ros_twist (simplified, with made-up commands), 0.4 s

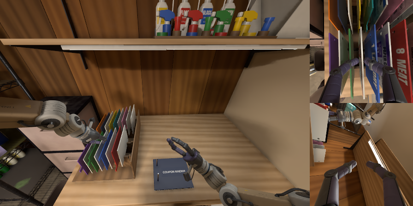R 396 -87 1124, 40 75 52, -50 -30 81, 24, tips 0 -21 146, 0 20 147. L 490 289 1006, 37 -10 -92, 0 -99 11, 12, tips 0 15 146, 0 -14 147. Base. Head -2 32. Camera 106 -3 1502, 85 -3 -53, -3 -100 0

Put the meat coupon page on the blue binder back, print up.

right_twist: {linear: {x: 0.000, y: 0.000, z: 0.000}, angular: {x: 0.00, y: 0.00, z: 0.00}}
right_gripper: {position: 0.024}
right_thumb: {thumb_x: 0.000, thumb_y: 0.000, thumb_z: 0.000}
right_index: {index_x: 0.000, index_y: 0.000, index_z: 0.000}
left_twist: {linear: {x: 0.000, y: 0.000, z: 0.000}, angular: {x: 0.00, y: 0.00, z: 0.00}}
left_gripper: {position: 0.002}
left_thumb: {thumb_x: 0.000, thumb_y: -0.013, thumb_z: 0.000}
left_index: {index_x: 0.000, index_y: 0.014, index_z: -0.001}
cmd_vel: {linear: {x: 0.000, y: 0.000}, angular: {z: 0.000}}
head: {pan: 0.00, tilt: 0.00}
